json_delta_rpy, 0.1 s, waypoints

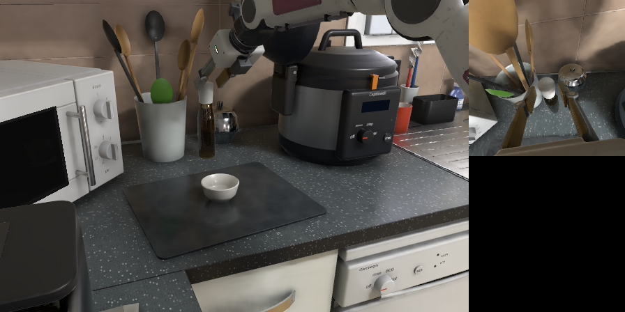R 804 -352 208, 71 -32 -62, -41 -91 0, 49. Camera 225 412 405, 51 -77 -38, -83 -56 1

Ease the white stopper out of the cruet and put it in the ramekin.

{"arm": {"position": {"x": 16.1, "y": -6.1, "z": -6.0}, "rotation": {"roll": -0.1, "pitch": -0.3, "yaw": -0.4}}}
